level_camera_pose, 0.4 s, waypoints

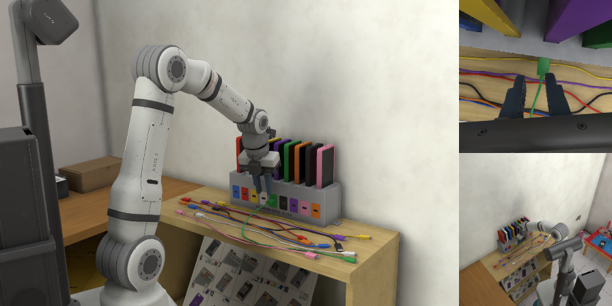R 86 443 1342, 14 96 24, 88 -1 -47, 23. Camera 532, -1 24 97, 100 4 0
R522611585514596524588499453023

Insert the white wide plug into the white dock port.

R510611586502596527600498497023
